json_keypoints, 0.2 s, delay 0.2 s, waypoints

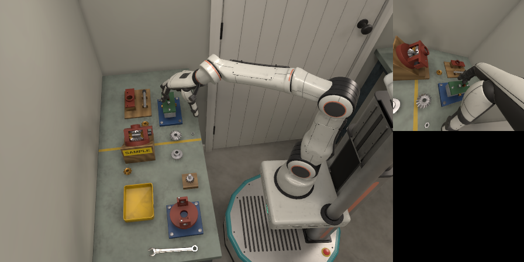R 541 -262 124, 3 0 -100, 82 -57 2, 136, tips 22 -13 176, 33 146 178, 9 143 177, -14 57 94, -30 56 84. Base. Camera 503 617 1147, -2 -59 -81, -100 4 0
{"arm": {"points": [538.0, -261.5, 244.2, 476.9, -217.4, 122.4, 605.3, -306.5, 126.0], "thumb": [22.0, -13.4, 175.8], "index": [33.3, 146.0, 177.9], "middle": [8.7, 142.5, 177.5], "ring": [-14.2, 56.8, 94.0], "little": [-30.3, 55.6, 84.4]}, "base": [0.0, 0.0, 0.000]}

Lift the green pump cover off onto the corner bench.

{"arm": {"points": [543.4, -268.1, 243.6, 487.1, -233.2, 122.1, 605.8, -303.4, 125.3], "thumb": [21.6, -0.1, 176.5], "index": [34.0, 136.8, 177.8], "middle": [8.6, 135.4, 177.7], "ring": [-14.3, 56.9, 93.3], "little": [-30.4, 55.8, 83.9]}, "base": [-0.2, 0.3, 0.000]}
